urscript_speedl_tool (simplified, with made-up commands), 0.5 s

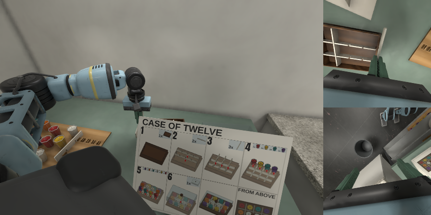R 384 336 -114, -1 100 0, -74 -1 67, 110. L -102 404 471, 0 100 -1, -100 0 7, 3. Base. Head 42 35. Camera 525, 0 57 82, 100 0 0

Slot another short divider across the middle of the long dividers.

right: speedl(in_tool([0.000, 0.000, 0.000, 0.00, 0.00, 0.00]), a=5)
right: rq_move(0)
left: speedl(in_tool([-0.058, -0.196, 0.004, -0.01, -0.01, -0.09]), a=5)
left: rq_move(255)
set_base([0.000, 0.000, 0.000])
set_head([0.00, 0.00])
